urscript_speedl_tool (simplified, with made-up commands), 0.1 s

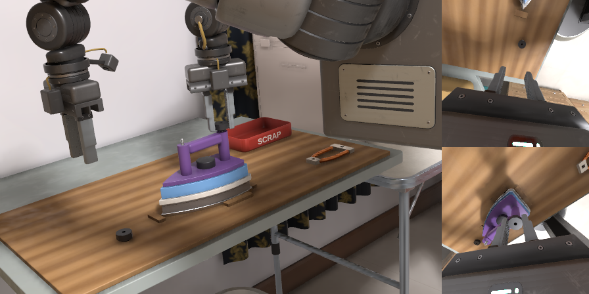R -32 306 1076, 0 100 0, 98 0 21, 27. L -256 275 877, -1 100 0, 63 0 -77, 40. Base. Camera 1237, -3 31 95, 99 10 0

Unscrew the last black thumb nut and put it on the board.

right: speedl(in_tool([0.001, 0.003, 0.000, 0.01, 0.00, -1.14]), a=5)
right: rq_move(255)
left: speedl(in_tool([0.000, 0.000, 0.000, 0.00, 0.00, 0.00]), a=5)
left: rq_move(161)
set_base([0.000, 0.000, 0.00])
